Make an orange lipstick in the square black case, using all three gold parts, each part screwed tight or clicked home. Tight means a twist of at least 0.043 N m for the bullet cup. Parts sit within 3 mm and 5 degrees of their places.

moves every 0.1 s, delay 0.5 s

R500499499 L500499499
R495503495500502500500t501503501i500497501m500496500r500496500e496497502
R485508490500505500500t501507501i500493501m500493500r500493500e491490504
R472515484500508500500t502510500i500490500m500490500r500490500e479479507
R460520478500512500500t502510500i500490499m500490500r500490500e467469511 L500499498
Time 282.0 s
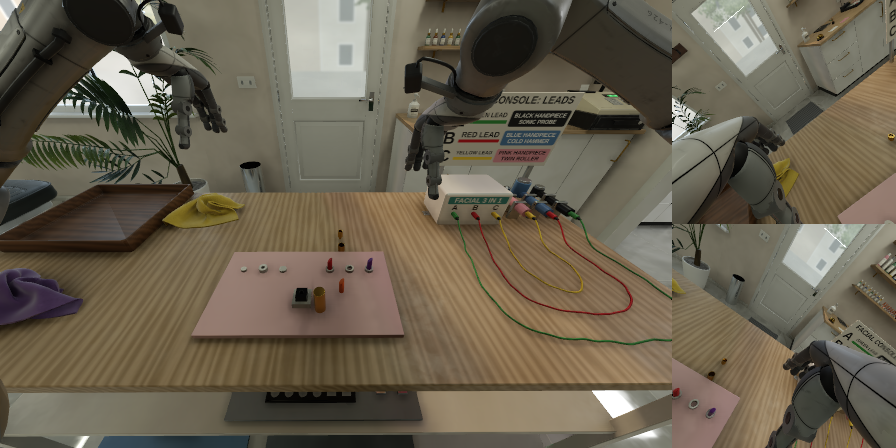C535 R540543351500600500505500600104t509490633i525612635m507613635r489613631e618522306 L434529372500600500495500400104t509510633i525388635m507387635r489387631e376535309

R453525473500514500500t501509499i500491499m500489500r500490500e454461512
R450527471500515500500t501509500i500491500m500489500r500490500e443458511
R449529471500516500500t502510500i500490500m500489500r500489500e434461511
R449528471500516500500t502510500i500490500m500489500r500489500e428471512
R452530472500515500500t502511500i500490500m500489500r500489500e427479510
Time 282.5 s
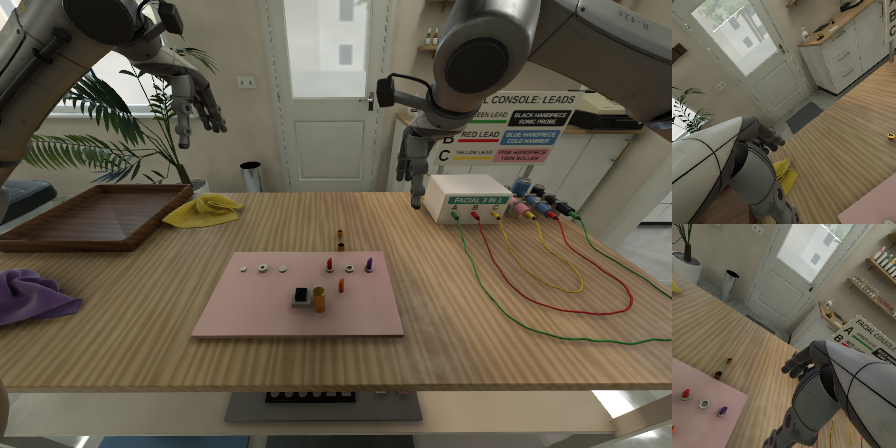C535 R530549345500600500516500599085t510501634i525601635m506602635r489602631e610514308 L434529372500600500495500400104t509510633i525388635m507387635r489387631e375535309

R457533475500514501500t502510500i500490500m500489500r500489500e432493510
R465537480500511501500t501509500i500495500m500495500r500495500
R475540485500508501500t500502500i500495500m500495500r500495500
R486538490500505501500t500502500i500496500
R494532494t500499500i500499500m500499500
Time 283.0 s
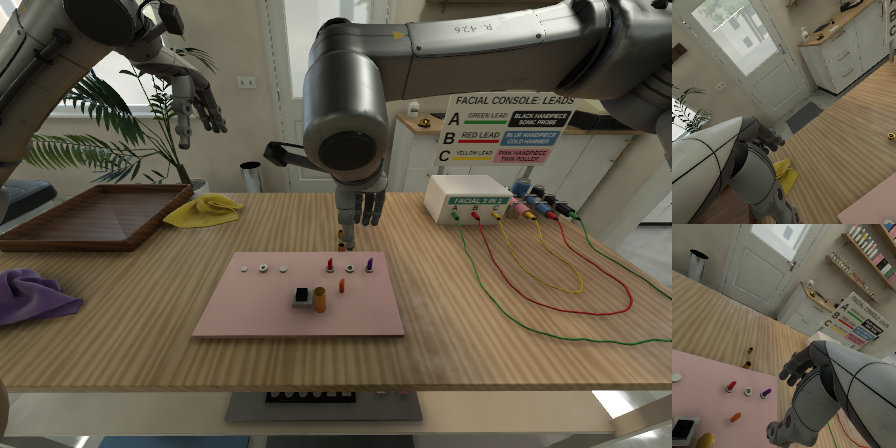C535 R504564331501600500543500590053t513516634i525585635m506584635r489585631e577496314 L434529372500600500495500400104t509510633i525388635m507387635r489387631e376535309

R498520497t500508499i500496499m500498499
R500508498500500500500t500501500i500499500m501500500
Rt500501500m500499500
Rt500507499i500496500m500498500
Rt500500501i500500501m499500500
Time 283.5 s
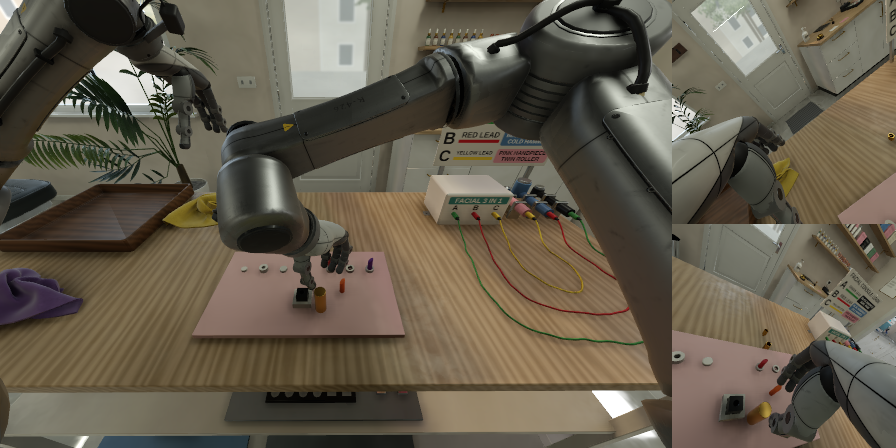C535 R492583325500600500554500584038t514523634i525577635m506576635r489577631e556503320 L435529372500600500495500400104t509510633i525388635m507387635r489387631e376535309

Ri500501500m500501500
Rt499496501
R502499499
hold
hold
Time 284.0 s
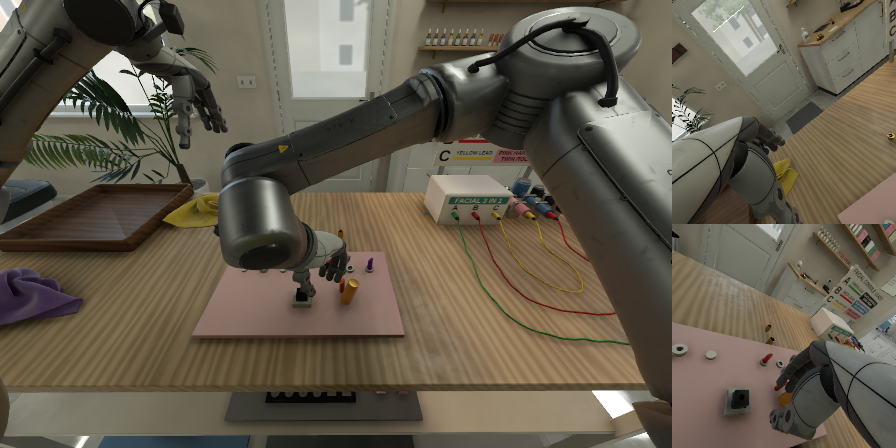C535 R492586324500600500555500584029t515529633i525574635m507575635r489577631e555504321 L435529372500600500495500400104t509510633i525388635m507387635r489387631e376535310

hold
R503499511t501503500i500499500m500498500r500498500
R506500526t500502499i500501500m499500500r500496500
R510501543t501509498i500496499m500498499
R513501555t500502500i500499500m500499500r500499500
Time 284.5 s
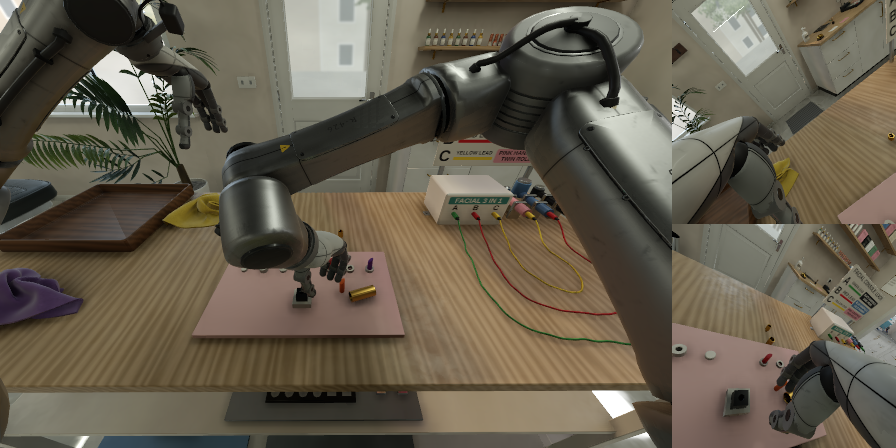C535 R492586325500600500554500584035t514525634i525576635m507576635r489577631e555504321 L435529372500600500495500400104t509510633i525388635m507387635r489387631e376535310

R514501563t500498500m501500500r500499500
R514500566t500506499i500496500m500498500
R514500566t501518495i499490498m500494499
R515501566t502522493i499488497m500493498
R514503563t499492502i500503501m500500501
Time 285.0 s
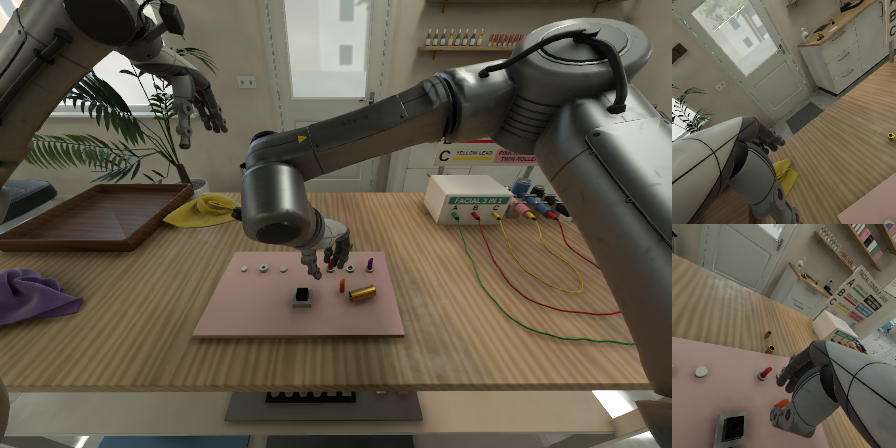C535 R495586337500600499554500584027t515531633i525574635m506575635r489573631e560506322 L435529372500600500495500400104t509510633i525388635m507387635r489387631e376535310

R513504558i501507502
R510507544
R507509529
R504507513
hold
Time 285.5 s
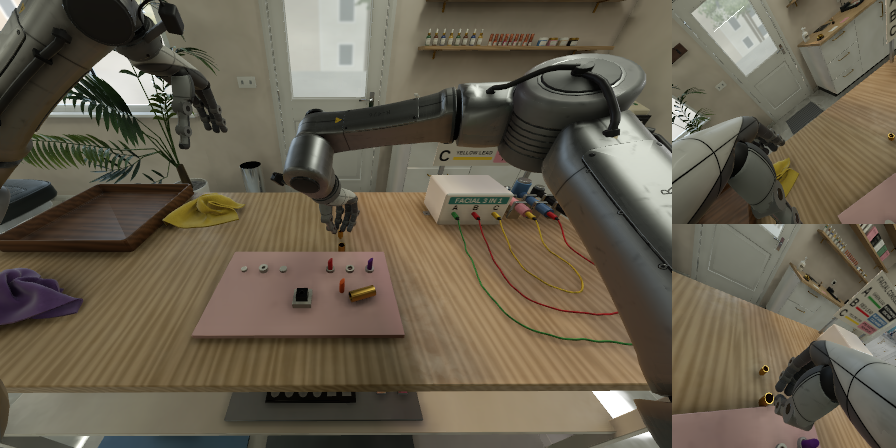C535 R502587374501600498555501584006t518545630i524565633m507569634r489572631e568514325 L435529372500600500495500400104t509510633i525388635m507387635r489387631e376535309

R500499499
hold
R500501499
R500508499
R499517498
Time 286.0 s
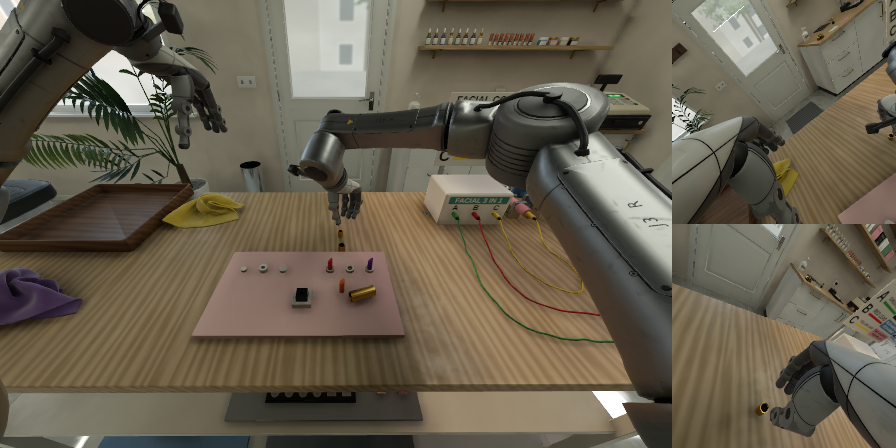C535 R505591388500600499555500584027t515529634i525572635m507572635r489572631e567519326 L435529372500600500495500400104t509510633i525388635m507387635r489387631e376535309

R499523498
R500524499
R500521499
R501517499
R501510498
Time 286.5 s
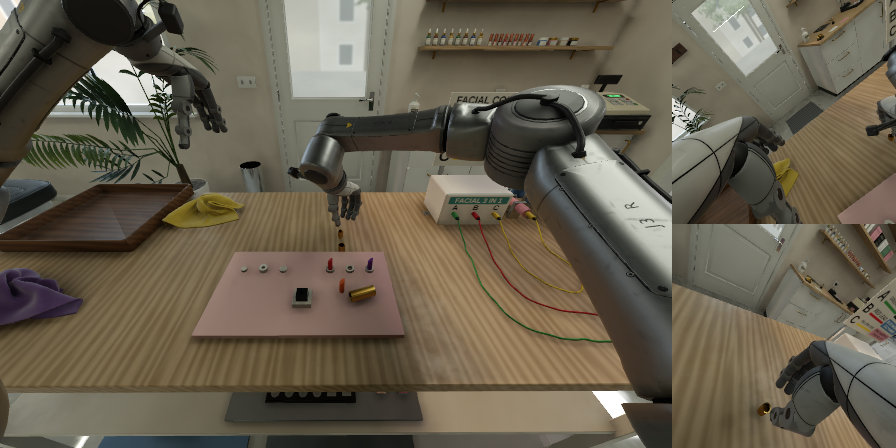C535 R505594388500600500554500584027t515529634i525572635m507572635r489572631e566521327 L435529372500600500495500400104t509510633i525388635m507387635r489387631e376535309

R501503499
hold
hold
Rt500502500i500499500m500498500r500498500
Rt501506500i500496500m500495500r500495500
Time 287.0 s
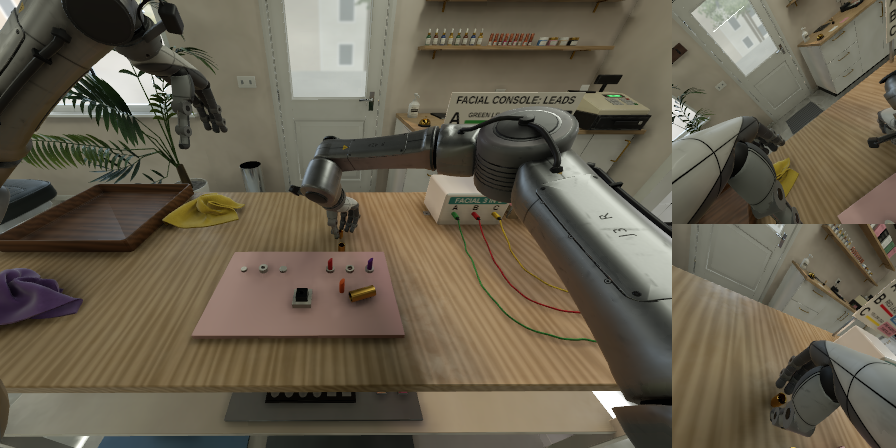C535 R504604388500600500555500584027t515529634i525572635m507572635r489572631e565526329 L435529372500600500495500400104t509510633i525388635m507387635r489387631e376535309

Rm500495500r500495500
Rt501505500i500496500m500494500r500495500
Rt501504500i500496500m500494500r500495500
Rt501504500i500496500m500494500r500495500
Rt501504500i500495500m500494500r500495500
Rt500499500i500495500m500499499r500495500
Ri500495500r500495500
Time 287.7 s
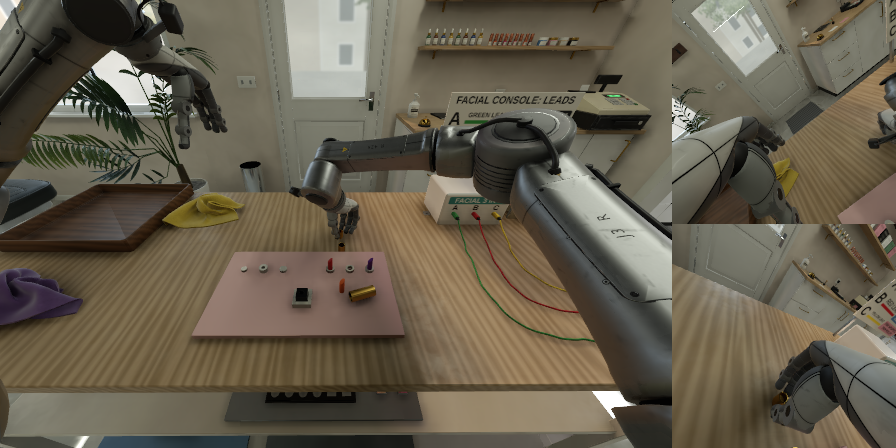C535 R504604388500600500554500584018t516534634i525569635m507568636r489568631e565526329 L435529372500600500495500400104t509510633i525388635m507387635r489387631e376535309

Rt501505499i500499500m500497499r500495500
Rt501510497i499499499m500496499
Rt501509498i499500499
Ri499498499
R501494499t500505499m500496499
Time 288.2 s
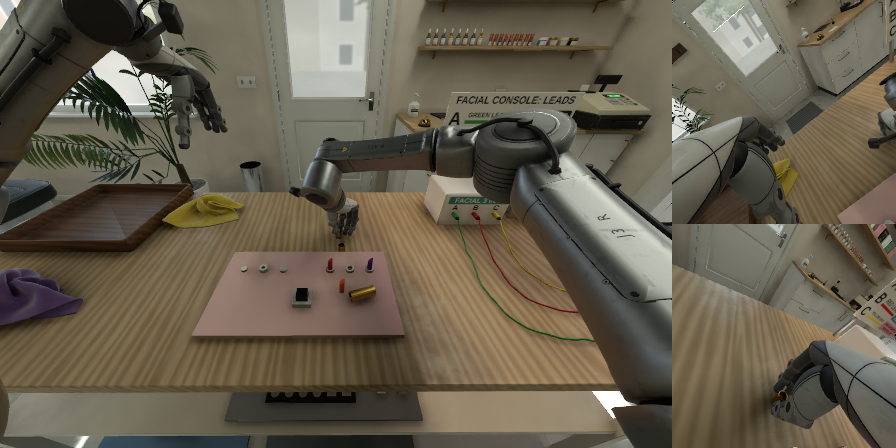C535 R504604388500600500554500584011t516535635i525562636m507562636r489560632e565526329 L435529372500600500495500400104t509510633i525388635m507387635r489387631e376535309

R501488499
R501478499
R500471497
R497463488500502500500
R493461477500503500500
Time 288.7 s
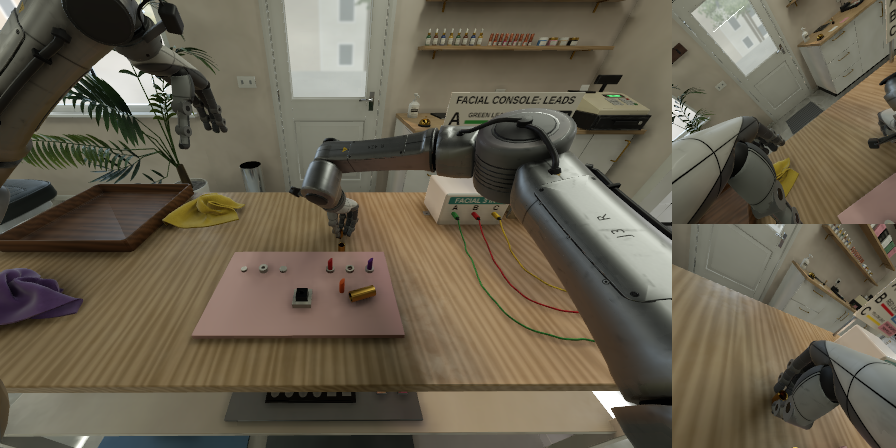C535 R504604388500600500554500584009t516538634i525563636m507562636r489556631e565526329 L435529372500600500495500400104t509510633i525388635m507387635r489387631e376535309

R487470461500505500500t501507498m499496498
R481482447500506500500t501507498i500497499
R478493438499508500500t501508498m500495498
R477498436499508500500t501508498i500496499e476489496
R477500436499508499500t501508498
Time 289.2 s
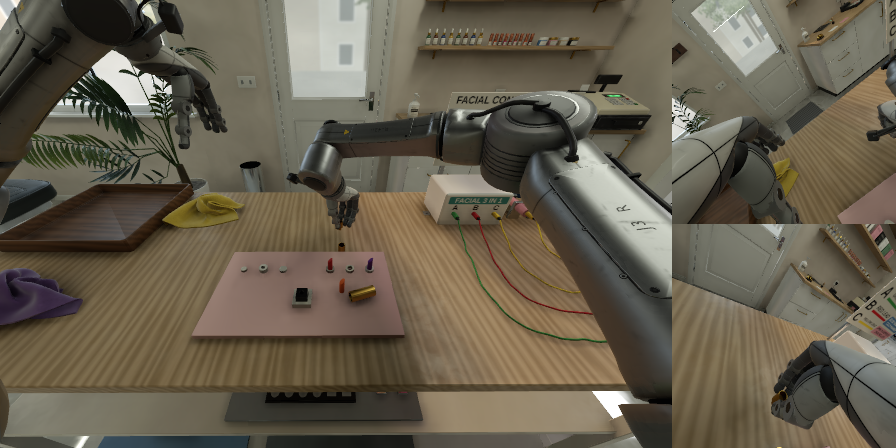C535 R503591385500600500556500583009t516537635i525563635m507561636r489556631e565517326 L435529372500600500495500400104t509510633i525388635m507387635r489387631e376535309

R477499436499508499500t500508498
R478500438499508500500t500508498e465485490
R481502443499508500500e465485489
R486505456499506500500e472494493
R491508470498504500500
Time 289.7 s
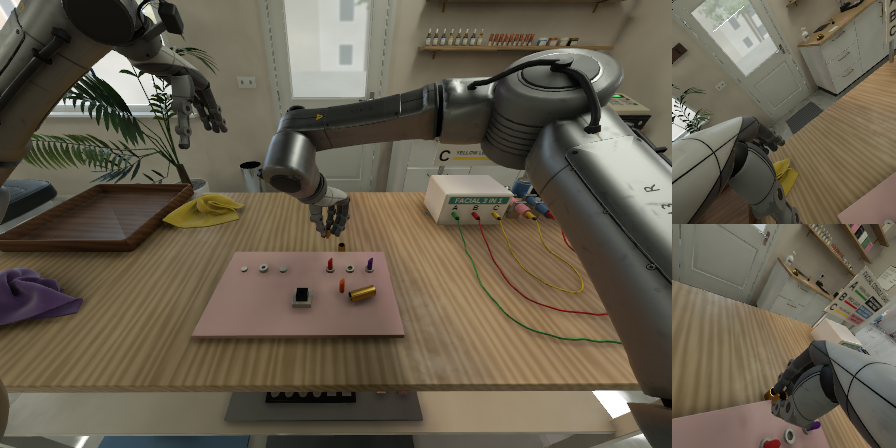C535 R493585358499600501565500576008t516537634i525563636m507561636r489556631e557509323 L435529372500600500495500400104t509510633i525388635m507387635r489387631e376535309

R496507485
hold
R500500498500500500500
hold
hold
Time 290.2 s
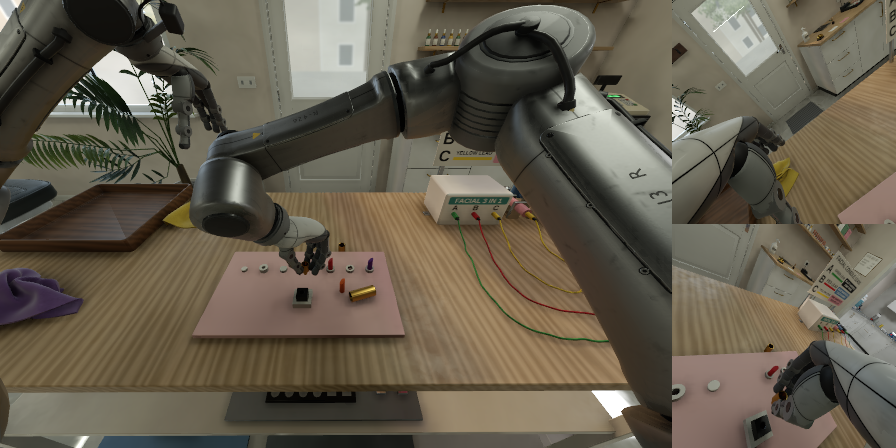C535 R484586332500600501574499568008t516537635i525562636m507561636r489556631e543505320 L435529372500600500495500400104t509510633i525388635m507387635r489387631e377535310

R500508498502500498500e489498496
R500516498505500496500t501508498i499497499m499494497e478495492
R500516498e480498494
R500511498
R502508499
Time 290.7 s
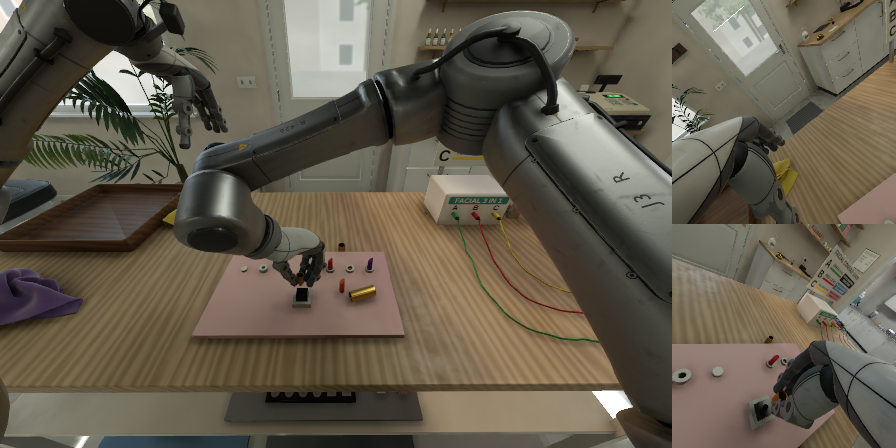C535 R482587329500600500574500567008t516537635i525562636m507561636r489556631e541505320 L435529372500600500495500400104t509510633i525388635m507387635r489387631e376535310

R502506500500500500500
R501503499
hold
hold
hold
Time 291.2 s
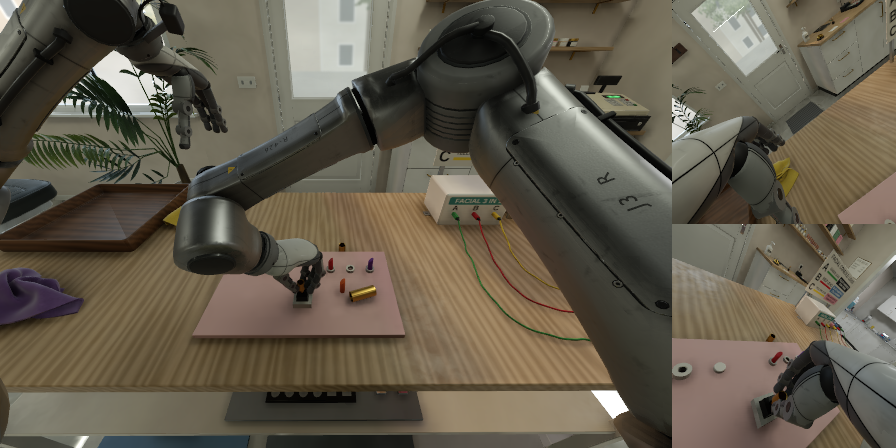C535 R482594329504600504574494567008t516537635i525563636m506560636r489556631e535505318 L435529372500600500495500400104t509510633i525388635m507387635r489387631e377535310

R501500500500519500500
R501500500500538500500e481511499
R500501500500552500500e478512498
R500500500500557500500
R501500500500560500500t500507498m500496498e491517505
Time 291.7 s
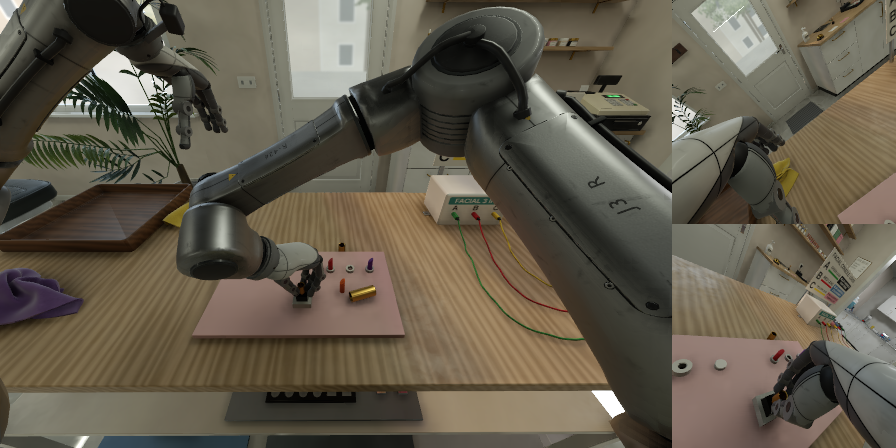C535 R482595329504600505574494567008t516537635i525563636m506560636r489556631e535505318 L435529372500600500495500400104t509510633i525388635m507387635r489387631e376535310

R502501500500561500500
R501500500500561500500e510520512
R501500500499560500500
R502500500499560501500
R502500500500560501500t500507498
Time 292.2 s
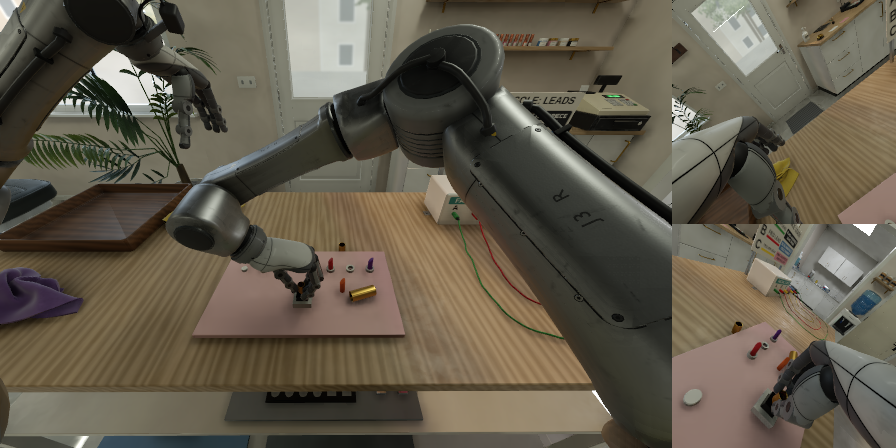C535 R482595329506600501600494498008t516537635i525563636m506560636r489556631e528511319 L435529372500600500495500400104t509510633i525388635m507387635r489387631e377535310

R503500499500561501500t500507498
R502500499499561501500t500507498
R502500499499560501500t500507498
R502500499499561501500t500508498
R503500499500561501500t500507498
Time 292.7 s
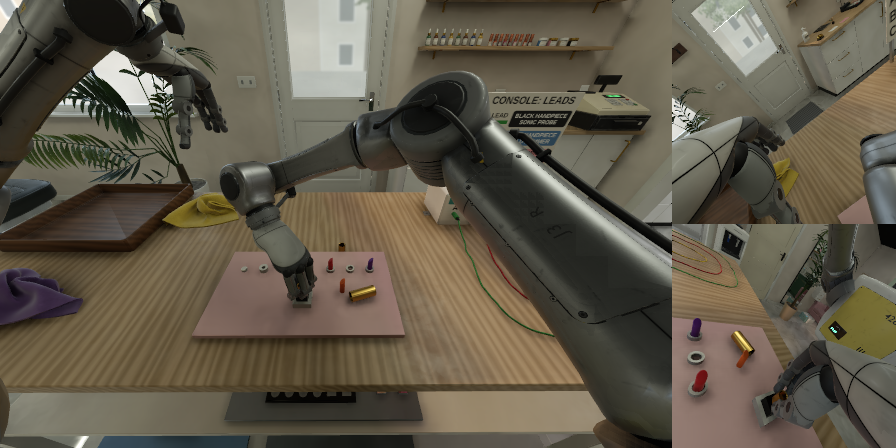C535 R482595329504600496547494412008t516537635i525563636m506560635r489556631e541518325 L435529372500600500495500400104t509510633i525388635m507387635r489387631e377535309

R503500499500561502500t500508498e554482486
R502499498500561502500t500508498
R502499498500560502500t500507498
R501500497500560502500t500507498
R501499497501560501500t500508498
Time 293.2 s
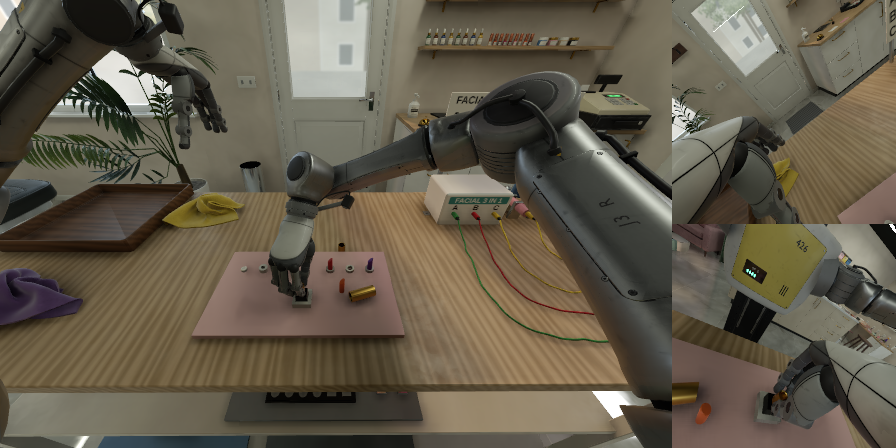C535 R482595329499600495446495416008t516537635i525562635m506560635r489556631e569515325 L435529372500600500495500400104t509510633i525388635m507387635r489387631e376535309

R500499497501561501500t500508498
R500500497501559500500t500508498e448453473
R502500498501550500500t500508498
R504501499502538499500t500508498e451474480
R503500499502522499500t500508498
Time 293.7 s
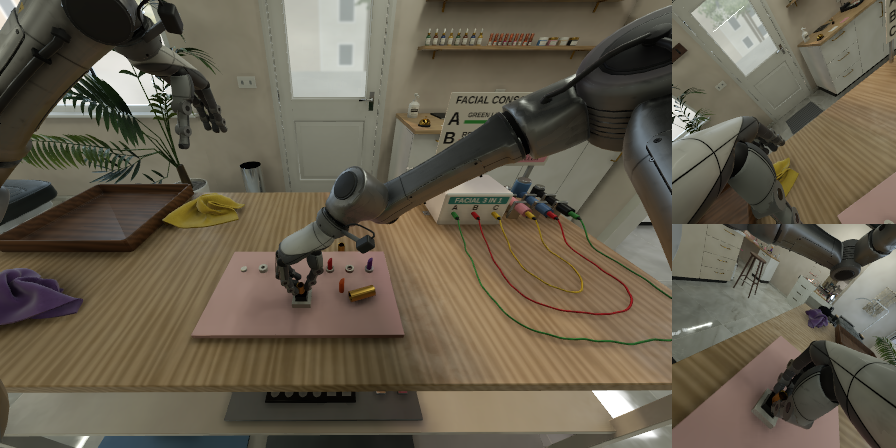C535 R482595329494600498400494506008t516537635i525562635m506560635r489556631e578496313 L434529372500600500495500400104t509510633i525388635m507387635r489387631e376535309

R502500499t499507498
Rt499507498
Rt499507498
Rt500506499i499498499m500497499
R501499498500499500500t500502500i500499500m500499500
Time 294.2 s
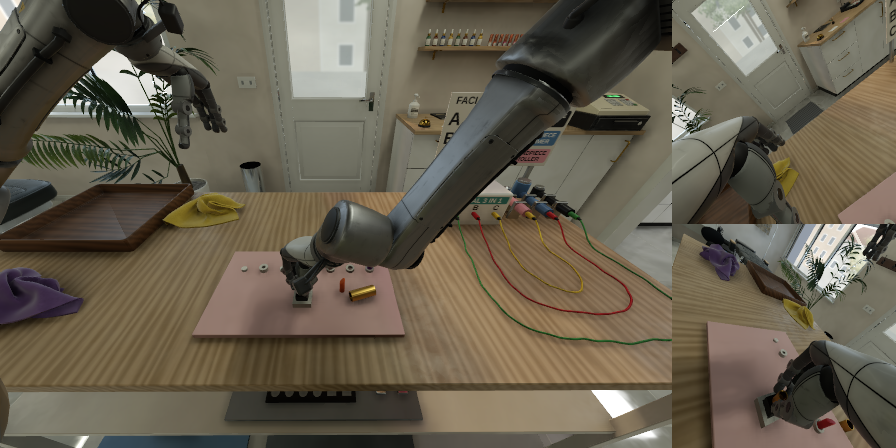C535 R482596330495600504439494579008t516537635i525562635m506560635r489556631e557479302 L435529372500600500495500400104t509510633i525388635m507387635r489387631e376535310

R501499499499497499500t500499500i500501500m500501500
R501499499498497498500r500501500
R500498499498496498500t500499500i500501500r500502500
R500498499498484498500t500499500i500501500m500501500r500502500
R500498500498470497500t500497500i500503500m500503500r500504500
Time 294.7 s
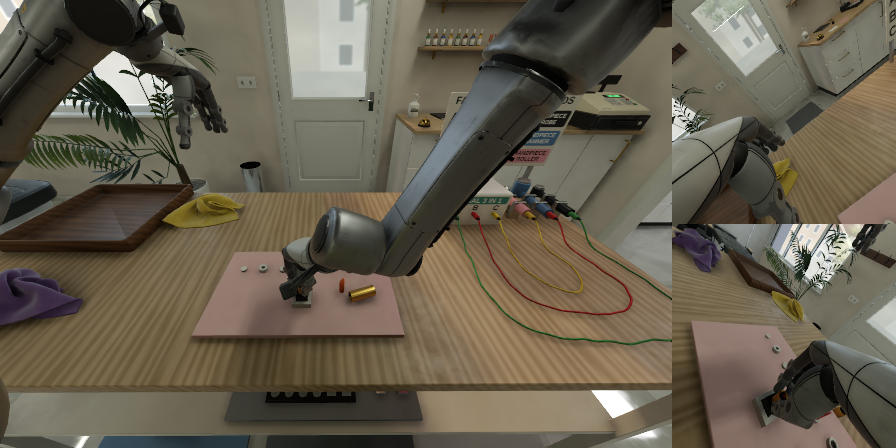C535 R482596330496600504441494581008t516537635i525563635m506560635r489556631e555478302 L435529372500600500495500400104t509510633i525388635m507387635r489387631e376535310

R502499501499456498500t499494500i500506500m500509500r500508500
R502499501499448500500i500506500m500509500r500508499
R502499501499444501500t500497499r500509500
R502499501499444501500r500508500
R501500500500443500500e508545528
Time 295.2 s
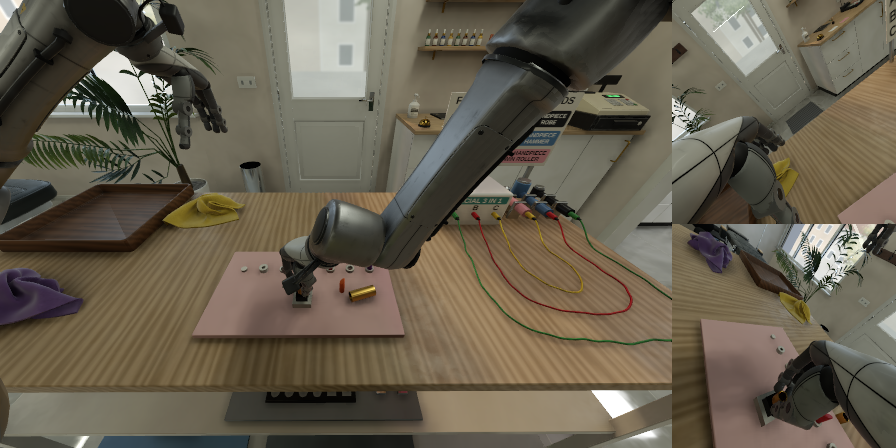C535 R482595329499600501428499569012t516535635i525564636m506562636r489558631e561480303 L435529372500600500495500400104t509510633i525388635m507387635r489387631e376535310

R500500500499443500500
R500500500499443500500
R500499500499444500500
R500499499499444500500
R499499498499443499500e448519510
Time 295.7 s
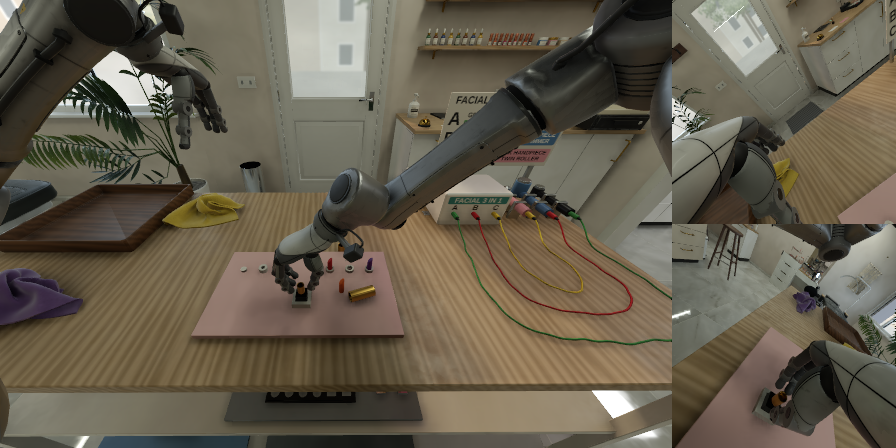C535 R482595330500600501401500485025t515530634i525571636m506571636r489570631e575498316 L434529372500600500495500400104t509510633i525388635m507387635r489387631e376535309

R499500498500443499500
R499500498500443499500
R500499498500444499500
R500499498501444499500e452500492
R500499497501444499500
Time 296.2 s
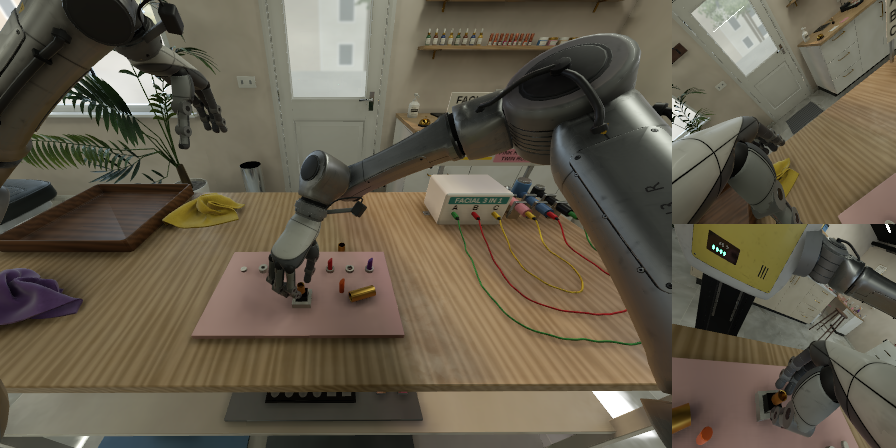C535 R482595330499600500459500409025t515530634i525571636m506572636r489572631e559512324 L435529372500600500495500400104t509510633i525388635m507387635r489387631e376535309

R500499497501443498500
R501499497501443499500
R501499498501443499500e480484486
R501499498501443499500
R501499498501444499500
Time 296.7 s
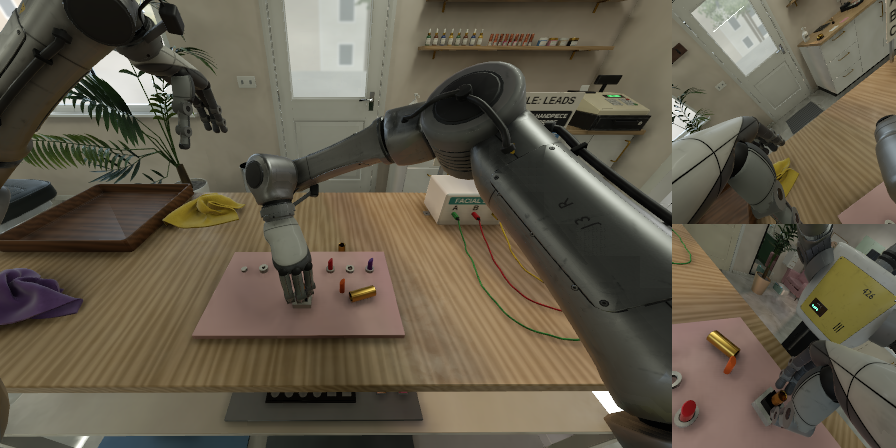C535 R482595330498600500554501416025t515530634i525571636m506572636r489572631e537514322 L435529372500600500495500400104t509510633i525388635m507387635r489387631e376535309

R501499498501444500500e503478489
R502499498501443500500
R501498498500444500500
R501498498500446500500
R502499499501454500500
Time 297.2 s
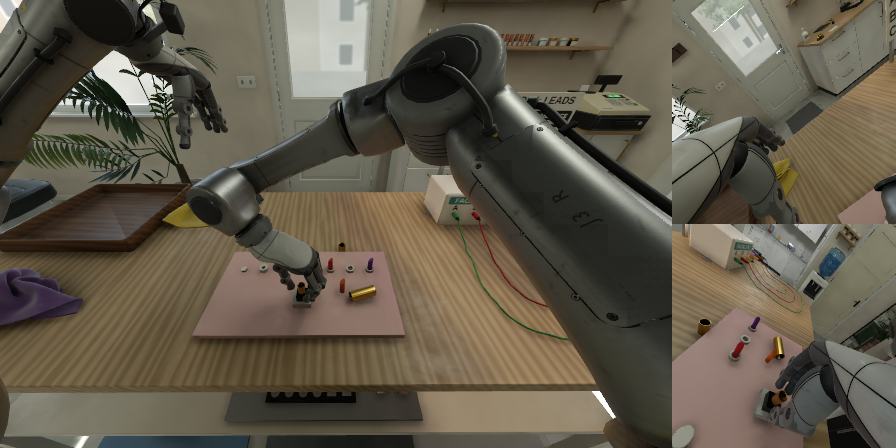C535 R482595329500600500600500500025t515530634i525571636m506572636r489572631e530505316 L435529372500600500495500400104t509510633i525388635m507387635r489387631e377535310

R501499498501465500500
R501499498500481500500
R500499498500493500500
hold
hold
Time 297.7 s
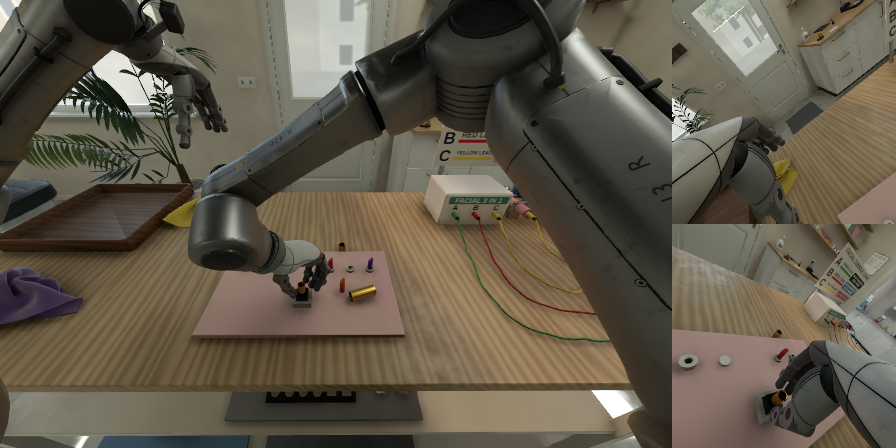C535 R482595329500600499557500582025t515530634i525571636m506572636r489572631e540496314 L435529372500600500495500400104t509510633i525388635m507387635r489387631e376535310

R502499500500502501500t500501501i500498500m500498500r500499500
R502499500500503501500t501504501i500494500m500494500r500495500
Rt501505500
Rt501506500i500494500m500494500r500495500
Rt501506500i500494500m500494500r500495500
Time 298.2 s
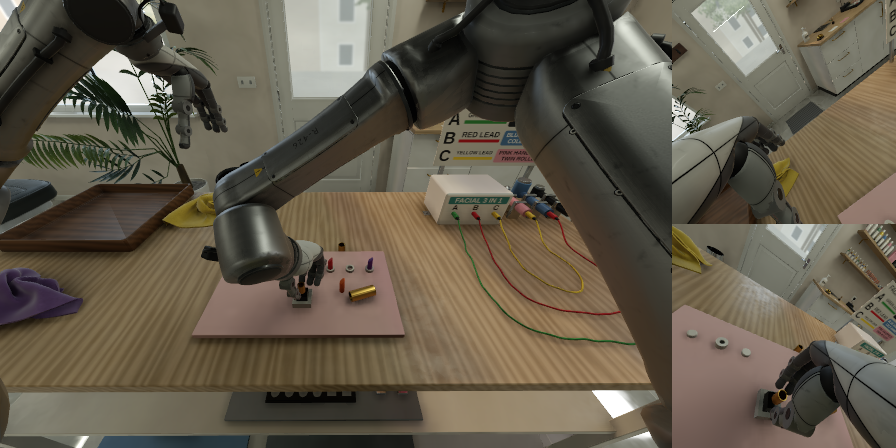C535 R482595329501600500536500593025t515530634i525571636m506572636r489572631e543495314 L435529372500600500495500400104t509510633i525388635m507387635r489387631e376535310

Ri500494500m500494500r500495500
Rt500500499i500499500m500494500r500495500
Rt500503499i499497499m500499499r500495500
Rt501508498i499495498m500499499r500493500
Rt501512497i499493498
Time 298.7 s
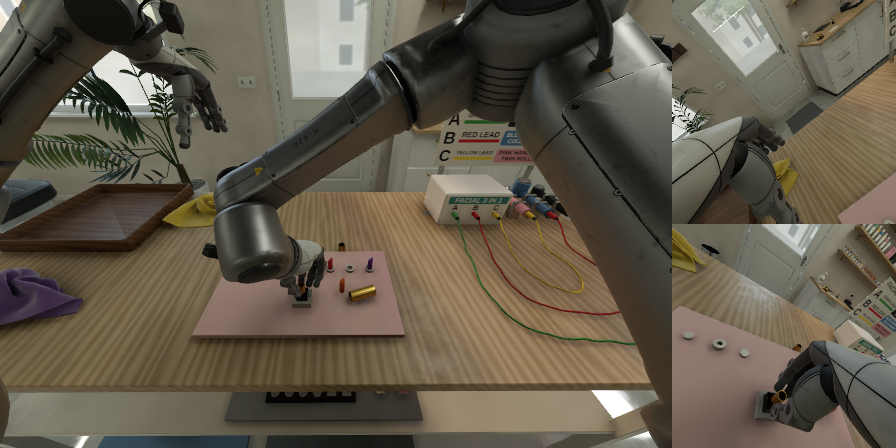C535 R482595329500600500538500592013t516535635i525564636m506564636r489566631e543495314 L435529372500600500495500400104t509510633i525388635m507387635r489387631e376535310

Rt501511497m500498499
R501499499500503500500t501510498
R501499499500519500500t501509497m500497498e484503499
R500500499500537500500t501509497i498493497
R499500499500550500500t501510497i498492497m500496498
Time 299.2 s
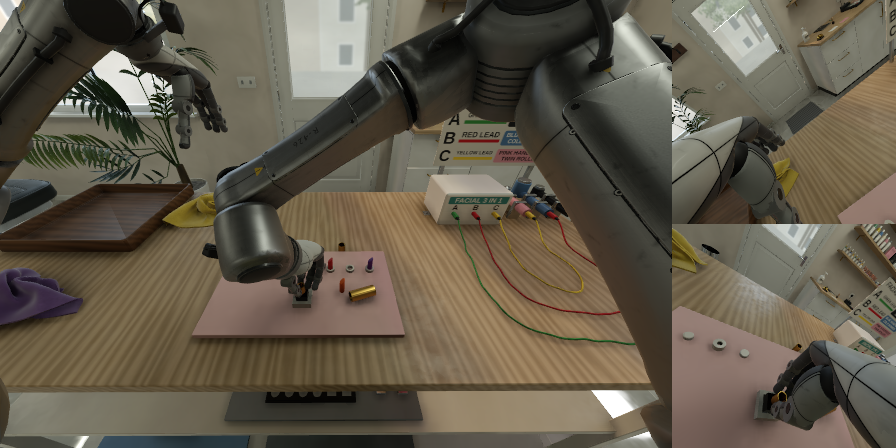C535 R482595329500600500538500592008t516537635i525562636m506561636r489557631e543495314 L435529372500600500495500400104t509510633i525388635m507387635r489387631e376535310

R500500499500556500500t501511496
R501500500500559499500t501512496
R501500500500560499500t501512496e486525508
R500500499500560500500t501512496
R500500499500559501500t501512496
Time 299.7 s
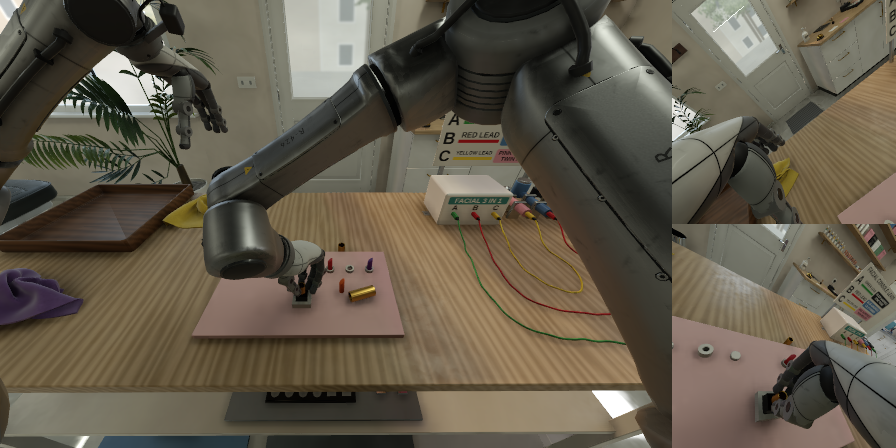C535 R482595329500600500567500574008t516538634i525562636m506561635r489555631e535498314 L435529372500600500495500400104t509510633i525388635m507387635r489387631e376535310

R501500500500559501500t501512497i499491497
R502500501500559500500t501511497e520520515
R502500501499560501500t501511497
R502500500499560501500t501512496e535509512
R502500500500560501500t501512496
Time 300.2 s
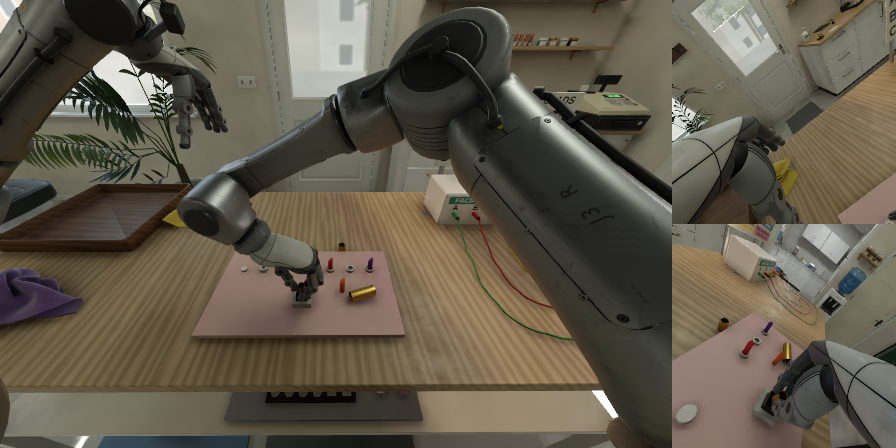C535 R482595329500600500598500479007t517538634i525562636m506561635r489555631e530509318 L435529372500600500495500400104t509510633i525388635m507387635r489387631e377535310

R502500500500560501500t501512496
R502500500500559501500t501512496
R503499500500559501500t501512496e553490498
R502499499500560502500t501511496
R502500499500560502500t501511497i497492497
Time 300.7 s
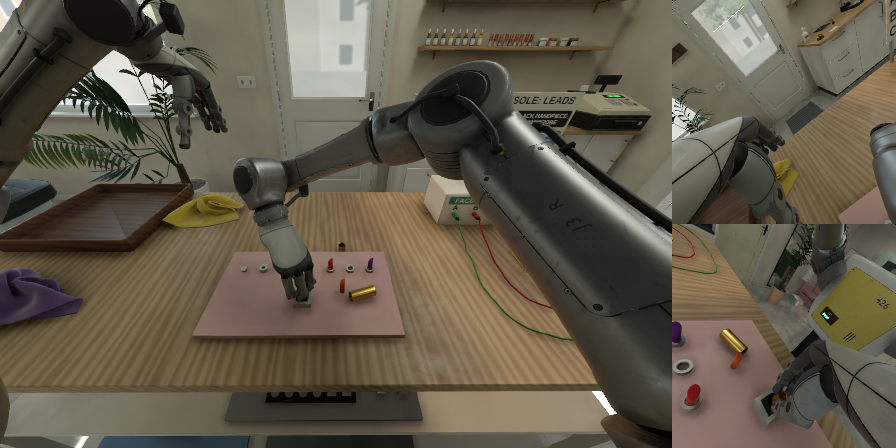C535 R482595329501600500531500405007t517538634i526561636m506561635r489555631e545514324 L435529372500600500495500400104t509510633i525388635m507387635r489387631e376535309

R503500499501560502500t501511497
R503499499501560501500t501512497
R502499498501560501500t501512497
R501499498501560501500t501512496
R501499498501560501500t501512496
